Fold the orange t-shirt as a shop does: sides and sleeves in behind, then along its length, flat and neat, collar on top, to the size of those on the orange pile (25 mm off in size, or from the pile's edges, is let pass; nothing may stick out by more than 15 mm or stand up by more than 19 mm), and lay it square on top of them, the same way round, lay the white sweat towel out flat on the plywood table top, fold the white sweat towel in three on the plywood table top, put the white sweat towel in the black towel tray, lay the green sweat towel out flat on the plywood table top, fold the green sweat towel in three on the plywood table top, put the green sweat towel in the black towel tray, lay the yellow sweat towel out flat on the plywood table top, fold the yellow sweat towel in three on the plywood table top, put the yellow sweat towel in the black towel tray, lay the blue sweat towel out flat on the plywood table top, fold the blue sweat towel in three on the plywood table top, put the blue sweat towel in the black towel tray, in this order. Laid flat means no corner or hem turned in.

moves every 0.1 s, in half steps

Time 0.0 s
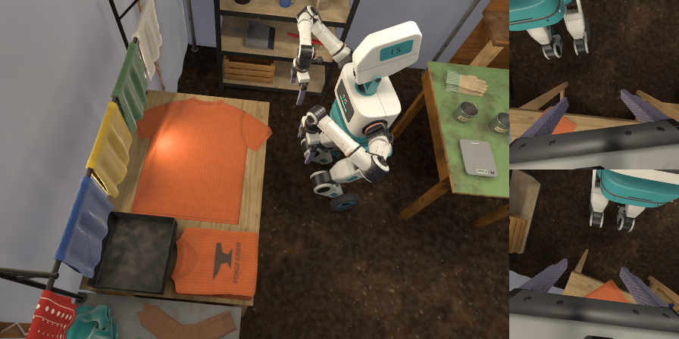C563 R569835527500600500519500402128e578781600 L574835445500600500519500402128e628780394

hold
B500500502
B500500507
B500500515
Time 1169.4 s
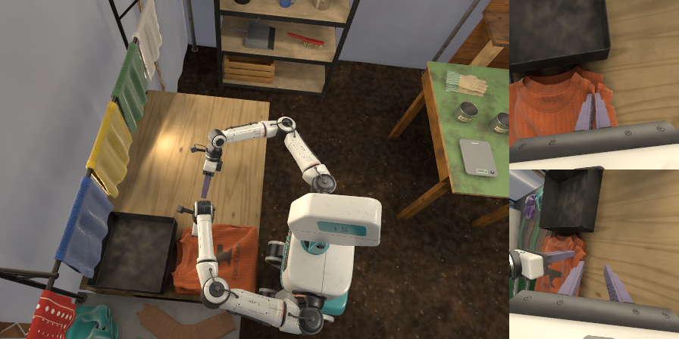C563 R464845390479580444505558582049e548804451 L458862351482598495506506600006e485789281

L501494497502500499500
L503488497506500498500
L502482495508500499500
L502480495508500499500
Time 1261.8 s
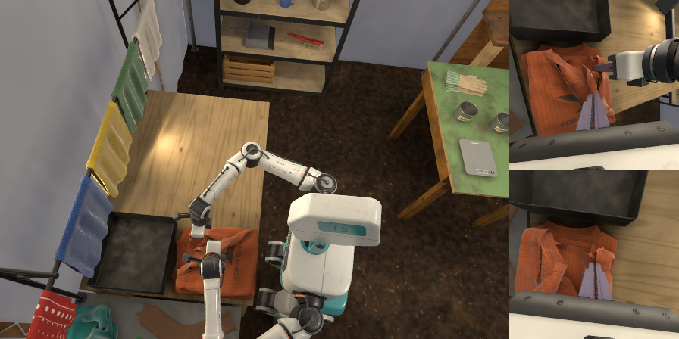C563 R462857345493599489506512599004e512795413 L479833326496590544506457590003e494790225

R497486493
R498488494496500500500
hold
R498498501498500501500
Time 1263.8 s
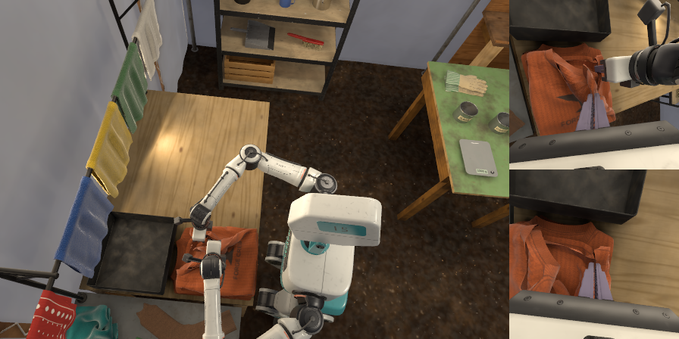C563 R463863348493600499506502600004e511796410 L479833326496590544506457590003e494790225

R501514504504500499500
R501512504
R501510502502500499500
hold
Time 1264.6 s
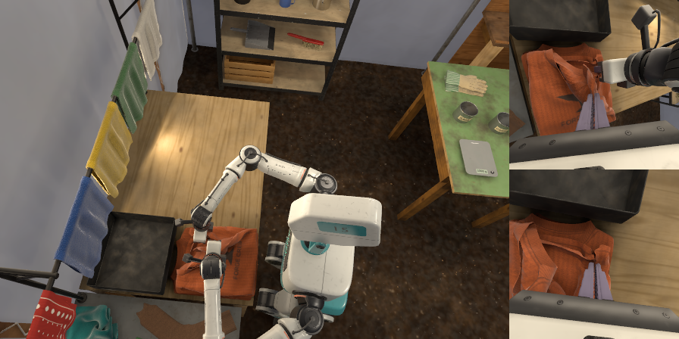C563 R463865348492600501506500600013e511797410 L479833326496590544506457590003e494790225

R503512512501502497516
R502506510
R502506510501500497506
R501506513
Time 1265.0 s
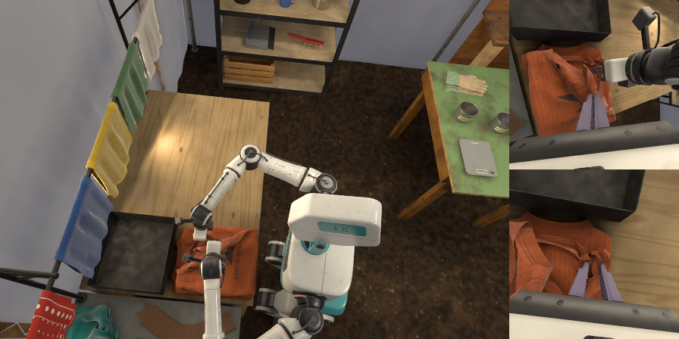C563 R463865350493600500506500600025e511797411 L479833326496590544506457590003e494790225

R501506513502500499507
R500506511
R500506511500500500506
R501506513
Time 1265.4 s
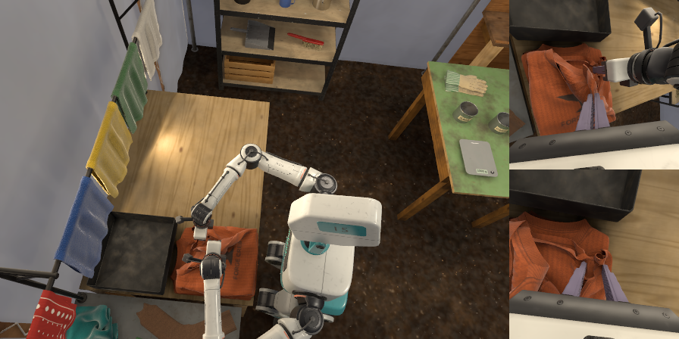C563 R464865351493600500506500600038e512797412 L479833326496590544506457590003e494790225

R501504513502500499505
hold
R501504508
R500504506
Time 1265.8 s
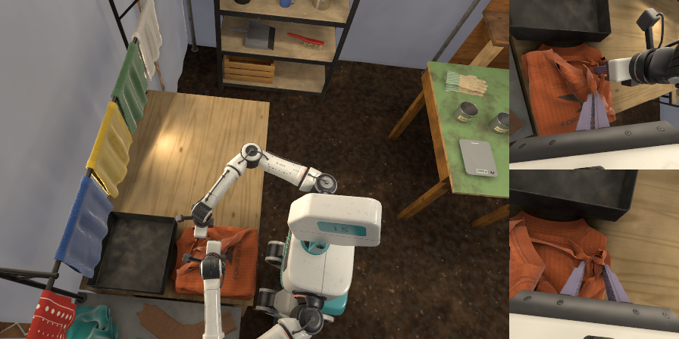C563 R464865353493600501506499600043e512797413 L479833326496590544506457590003e494790225

hold
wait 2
R499496503
R499488503
R498480501
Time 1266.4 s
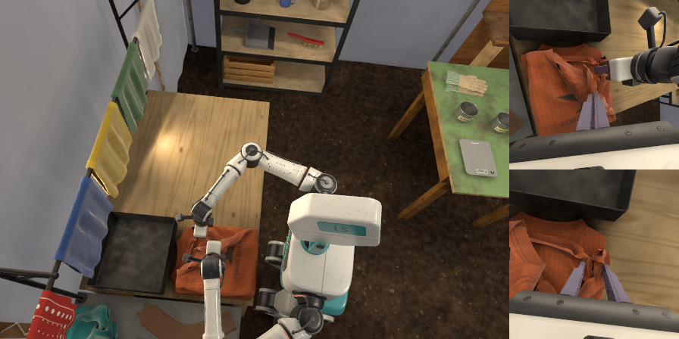C563 R464864353493600501506499600043e512797413 L479833326496590544506457590003e494790225

R498476501498500501500
R498476501
R496478501
R493482503
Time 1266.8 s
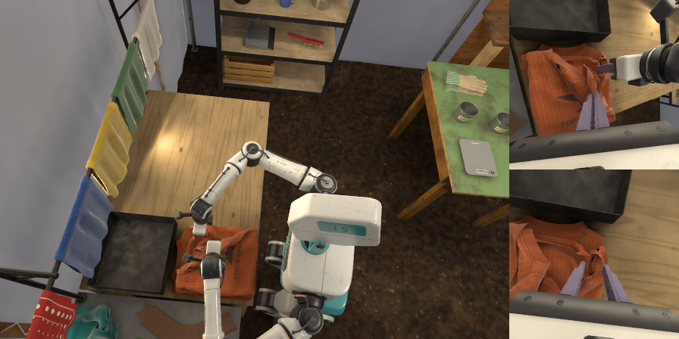C563 R463859354493600500506500600043e513795413 L479833326496590544506457590003e494790225

R488484503
R483484505
R480484508
R478488509
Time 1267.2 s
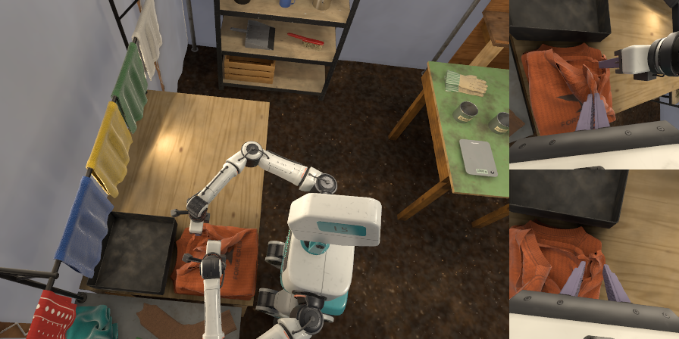C563 R460856355493600500506500600043e512793412 L479833326496590544506457590003e494790225

R478492509
R480496508
R481498507
R488498503
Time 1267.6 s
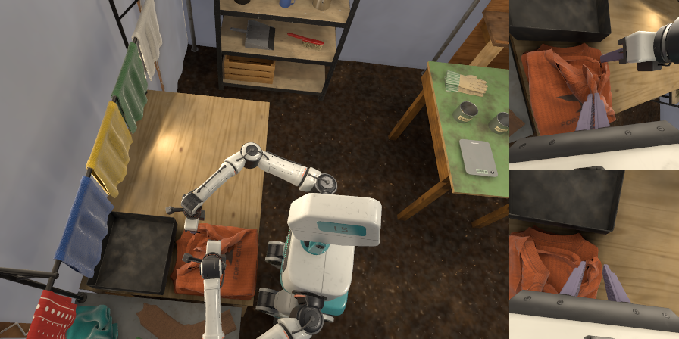C563 R455855356493600500506500600043e511793410 L479833326496590544506457590003e494790225

hold
R500500500
hold
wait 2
R506500498
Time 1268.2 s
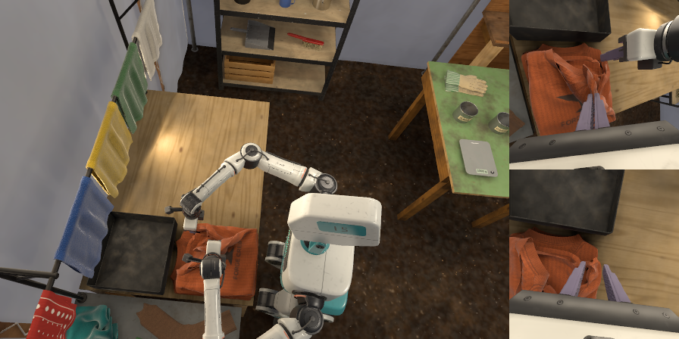C563 R455855356493600500506500600043e511793410 L479833326496590544506457590003e494790225

R513498495500502500495e501492502
R517498493e505488507
R519498493500500500491e502496506
R519498494e503500507
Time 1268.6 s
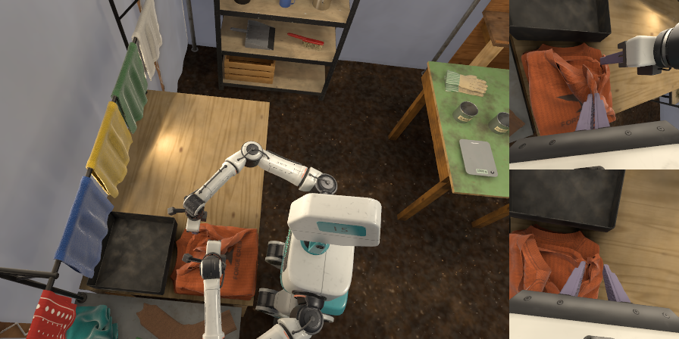C563 R458854355493600501507500600039e512792411 L479833326496590544505457590003e494790225

R520500496500500500493
R522506495
R520512496
R514518497
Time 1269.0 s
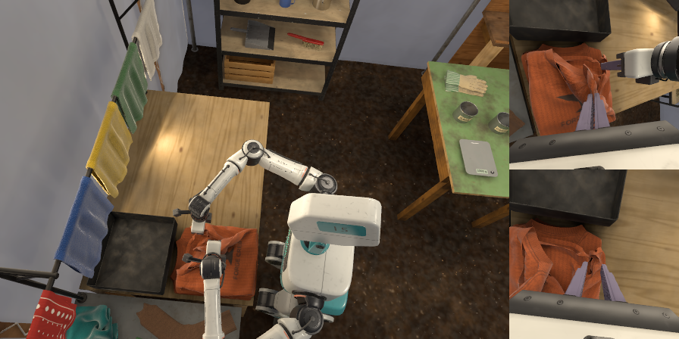C563 R462855354493600501507500600032e513792413 L479833326496590544505457590003e494790225

R506520500
R502520499
R500520500
R500518500
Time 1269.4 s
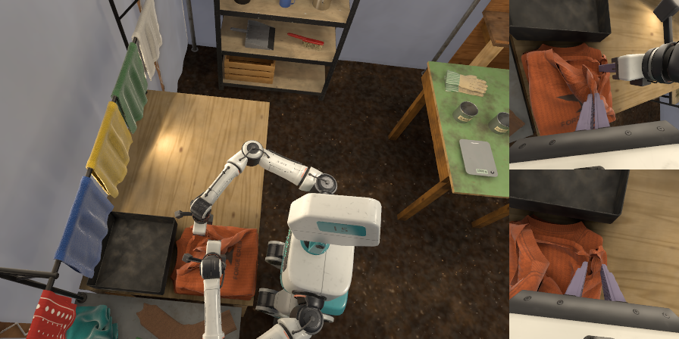C563 R463860354493600501507500600032e513794414 L479833326496590544506457590003e494790225

R500516500
hold
hold
R500500500
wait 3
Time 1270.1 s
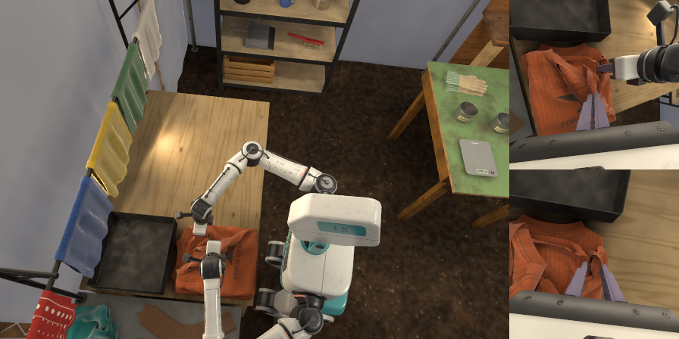C563 R463862354493600501507500600032e513796414 L479833326496590544506457590003e494790225

R500500500499498498493
R500500500499498498490
R502500499500500500490
R500500500500500500497
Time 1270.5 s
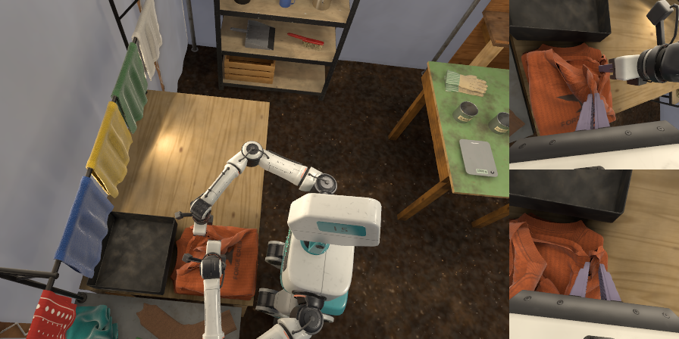C563 R463862354494600500506500600022e513796414 L479833326496590544506457590003e494790225

hold
R500500500
hold
hold
hold
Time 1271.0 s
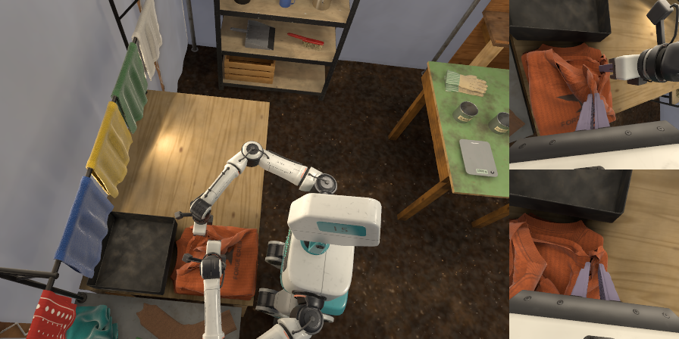C563 R463862354494600500506500600020e513796414 L479833326496590544506457590003e494790225

R500500500500500500494
hold
hold
hold
R500500500500500500495
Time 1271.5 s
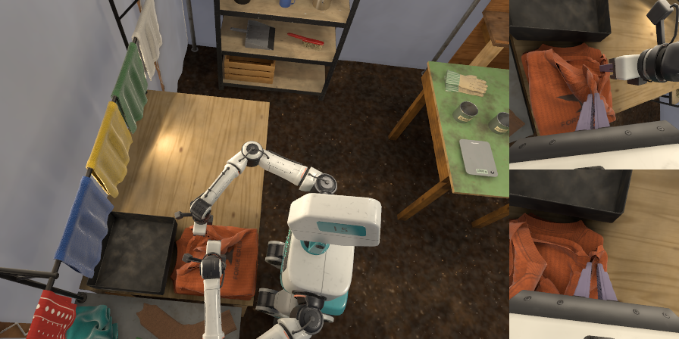C563 R463862354494600500506500600014e513796414 L479833326496590544506457590003e494790225

hold
R500500500500500500495
hold
hold
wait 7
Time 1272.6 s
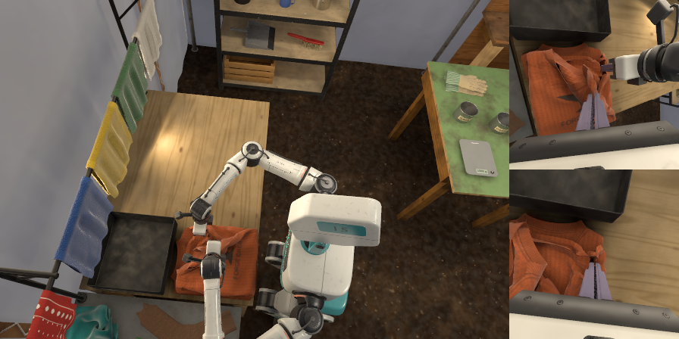C563 R463862354494600500506500600003e513796414 L479833326496590544506457590003e494790225

R500494500498500501500
R499490503496500501500
R498486505496500501500
R498486505496500500500
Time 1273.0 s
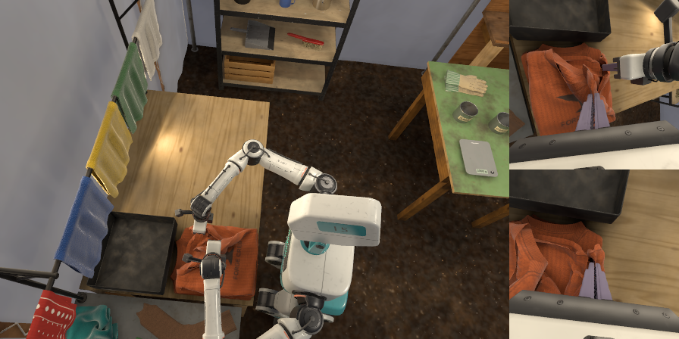C563 R463860355493600498506503600003e514795415 L479833326496590544506457590003e494790225

R498486505494500500500
R499486507494500500500
R499486509494500500500
R499486509492500501500
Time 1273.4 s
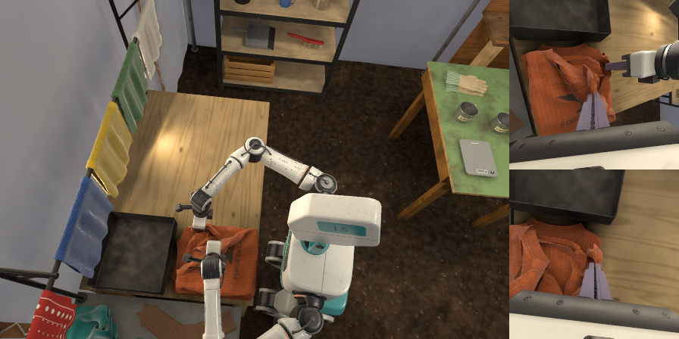C563 R463856356493599493506508600003e515795418 L479833326496590544506457590003e494790225

R498486512492500501500
R498488512492500501500
R499488513492500501500
R500488515489500500500
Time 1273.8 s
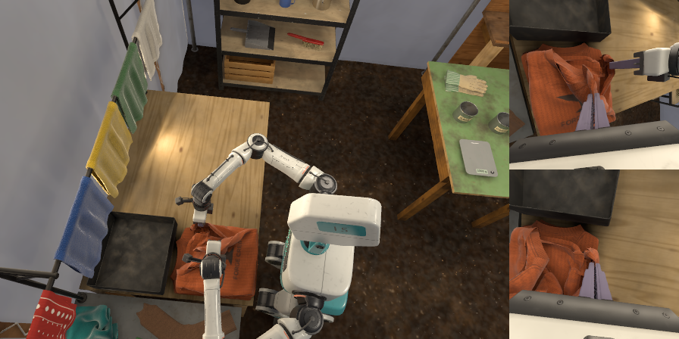C563 R462854359492599486506514599003e518795423 L479833326496590544505457590003e494790225

R499488518489500500500
R499490518489500500500e516500524
R499492518490500502500e515498522
R499494520492500501500
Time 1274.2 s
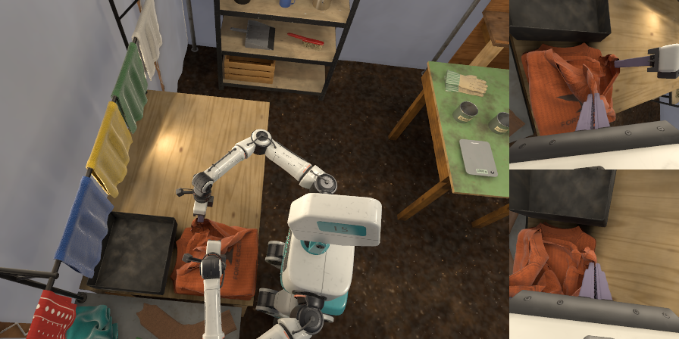C563 R462852363491597479506522597003e521796428 L479833326496590544505457590003e494790225

R501498519491500499500
R500498517489500500500
R500500517490500502500 L500500500
R500502515490500502500
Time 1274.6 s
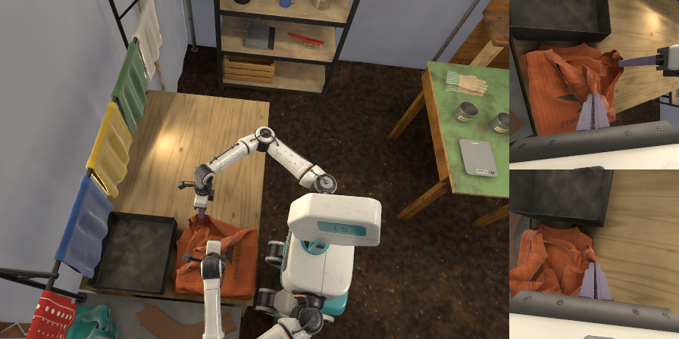C563 R462851367491596472505529596003e525798433 L479833326496590544506457590003e494790225

R500502515491500499500
R499502513491500499500
R499504513492500501500
R501504513494500500500
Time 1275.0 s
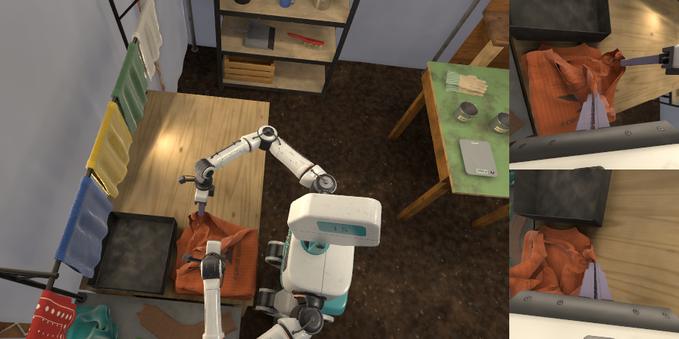C563 R462852370490594466505535594003e528800436 L479833326496590544506457590003e494790225

R500502511494500500500
R499502509494500500500
hold
R501502502
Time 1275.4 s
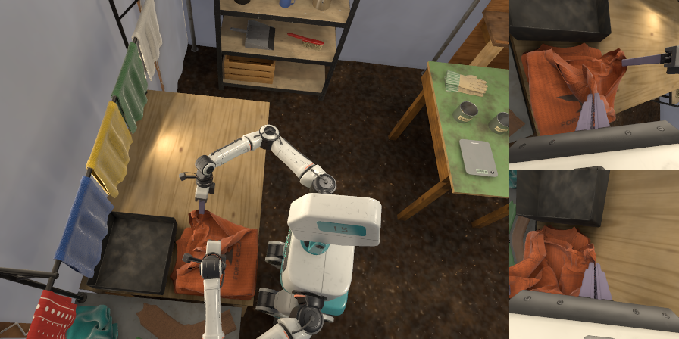C563 R462853372490592463505538592003e530802438 L479833326496590544505457590003e494790225

hold
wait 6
R500500504498500501500
R499502509496500500500
R498502512494500500500
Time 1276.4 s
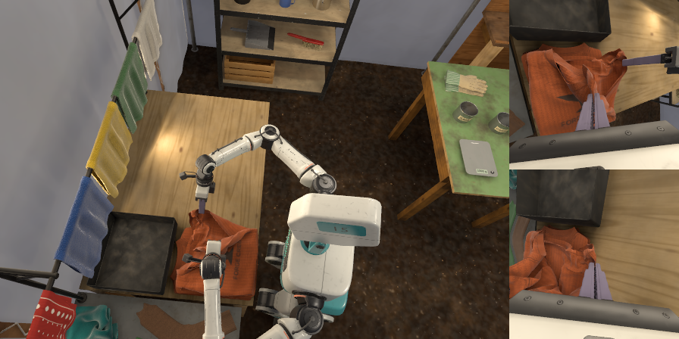C563 R462853372490592462505539592003e531802439 L479833326496590544506457590003e494790225

R497502514494500500500
R498502516494500500500
R499502518494500500500
R498502516494500500500
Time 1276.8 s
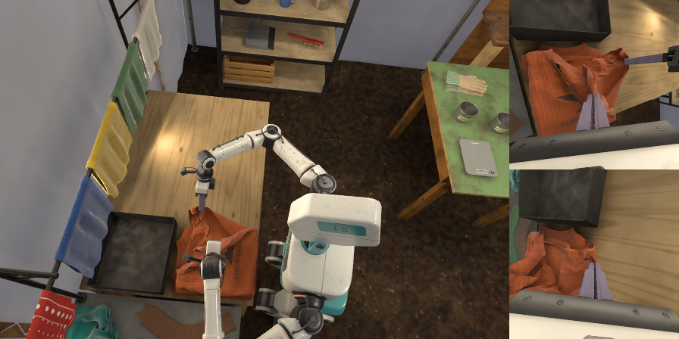C563 R462853376490590458505543590003e533804441 L479833326496590544506457590003e494790225

R498502516491500499500
R498502516491500499500
R498504516494500500500
R498502512496500500500
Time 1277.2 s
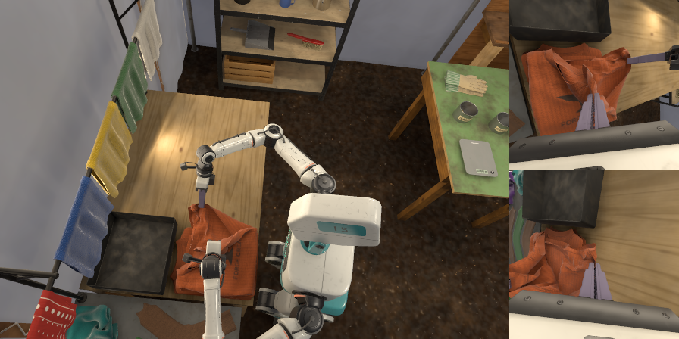C563 R461854379490587453505548588003e535806443 L479833326496590544506457590003e494790225

R499500509496500500500
hold
hold
hold
R500502500
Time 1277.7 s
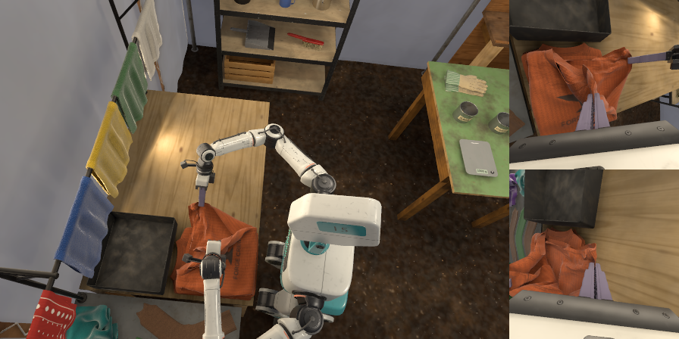C563 R461854380490587451505550587003e536806443 L479833326496590544505457590003e494790225

hold
hold
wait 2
R499494496 L500500500502500499500
R499488492503500501500
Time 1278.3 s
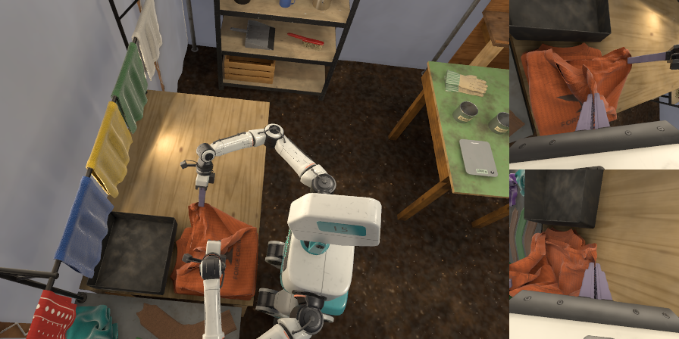C563 R461853380490587451505550587003e536806443 L479833326496590544505456590003e494790224

R500486489 L501500497
R499486487504500500500
R499486487 L502498499
R498486486504500499500e491482493 L501498497503500501500
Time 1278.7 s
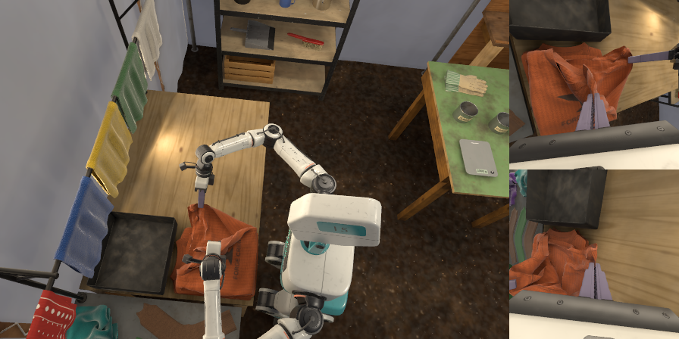C563 R461850377490588454505547588003e534804442 L480833326496590544505456590003e494790224

R498486484504500500500
R498484484504500500500 L501500497502500499500
R500486483504500500500
R499486481504500500500 L503500497
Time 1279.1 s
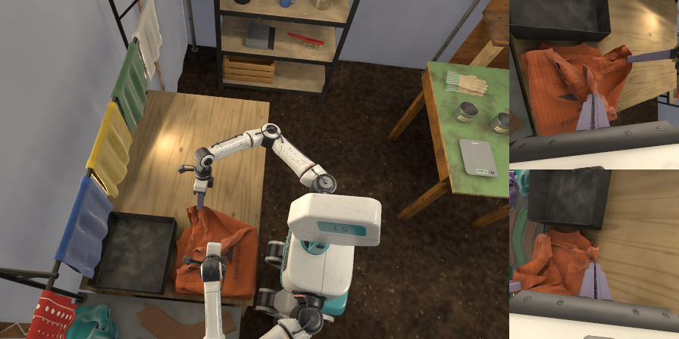C563 R460847374490590457505544590003e532801440 L480833325496589545505455589003e495791223

R498488479506500500500 L503500497502500499500
R498490479 L503500497
R497490477506500500500
R497492475506500500500 L503498497
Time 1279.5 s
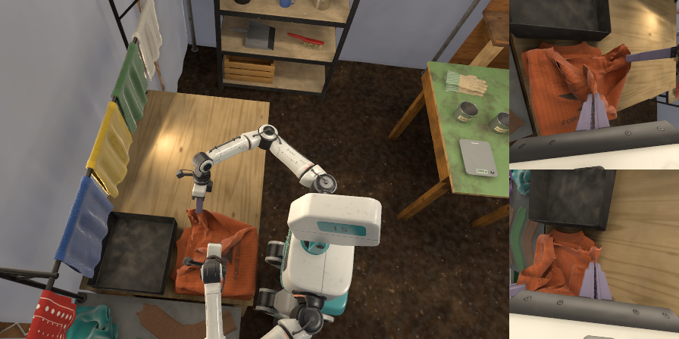C563 R460845369490592461505539592003e528799437 L480833325496589546505454589003e495791222

R498494473506500500500 L503498497503500501500
R498494473506500500500 L503500497
R498494473508500499500 L503500497
R497494471508500499500 L503500497
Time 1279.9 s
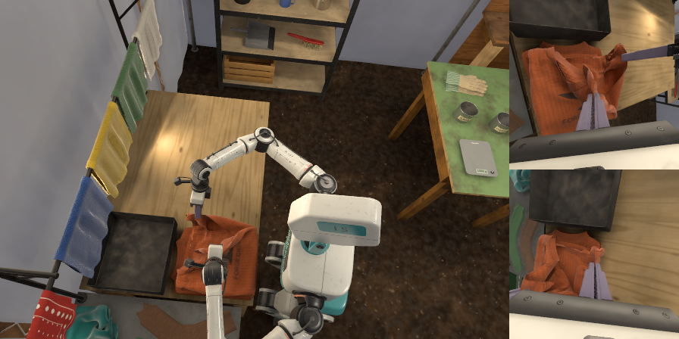C563 R460844363491594466506534594003e524797432 L481833324495588547505454588003e496791221

R499496470509500501500 L503500497502500499500
R499496470507500501500 L503500497
R497496471506500500500 L503500497
R497498471508500499500 L503500497
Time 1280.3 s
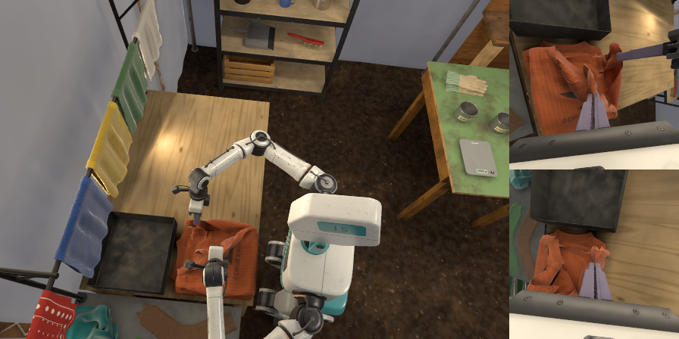C563 R459843356491595472506529596003e520794426 L482833323496588547505453588003e497792219

R497502471508500499500e485484474 L503500497502500499500
R497506471506500500500 L502500495
R498510473506500500500
R498514473507500501500 L501500497
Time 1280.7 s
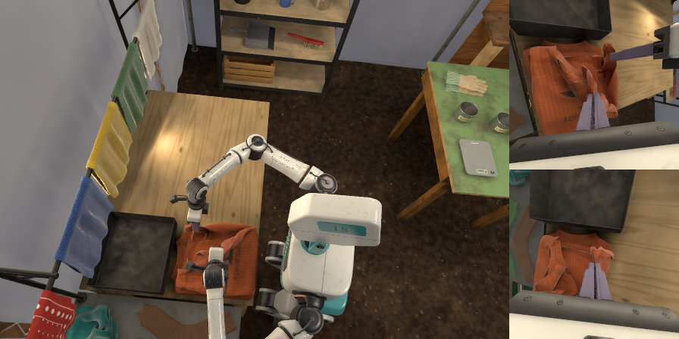C563 R459845350492597477506524597003e516792420 L482833322496588548505452588003e497792218

R497516475507502501500 L503500497502500499500
R498516475506500500500 L503500497
R498518475504500500500 L503500497
R497520477504500500500
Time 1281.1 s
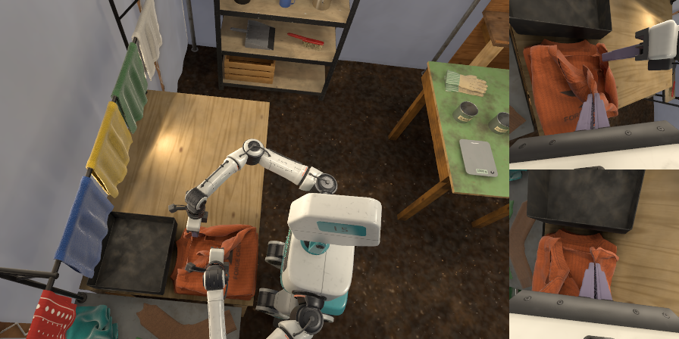C563 R458848345491598481506520598003e513792414 L483833322496587548505452587003e498792217

R499518481506500500500 L501500497503500501500
R499518481 L501500497
R500518483504500500500 L503500497502500499500
R498518486504500500500
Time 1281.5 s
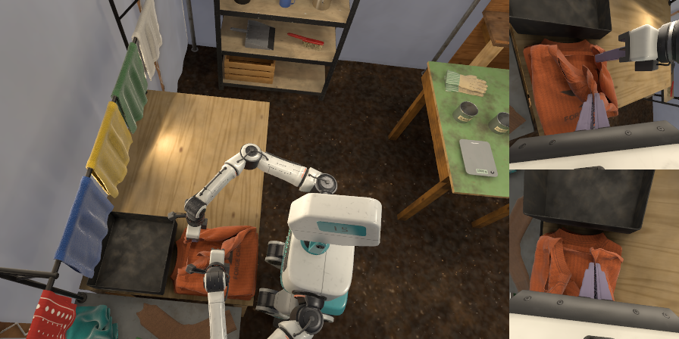C563 R458852341492598485506516599003e511793410 L483833321496587549505451587003e499793216

R498516486504500500500 L502500499
R498516486504500499500
R499518487504500499500 L501500497502500499500
R499518487504500500500
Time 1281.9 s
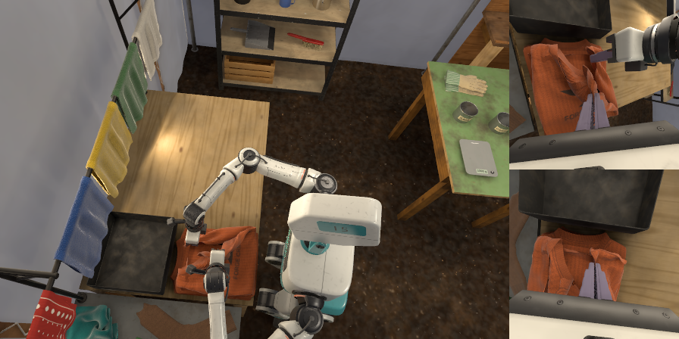C563 R458856338492599488506513599003e510794406 L483833321496587550505450587003e499793216

R500516489
R499516492503500501500 L502498499
R499516492 L502498499503500501500
R499514492502500499500
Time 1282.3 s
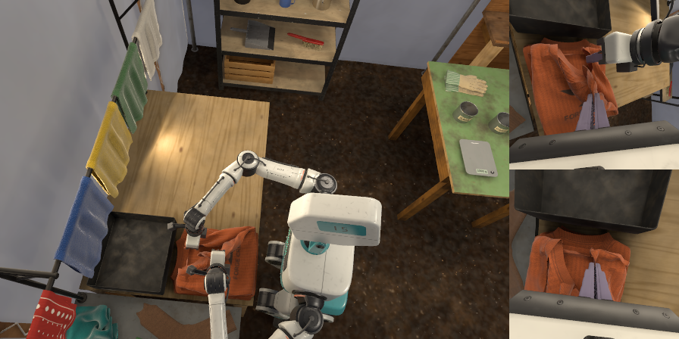C563 R457860336492599489506511599003e509796403 L484833321496586551505450586003e500793215

R500506496502500499500
hold
R500500500
hold
hold
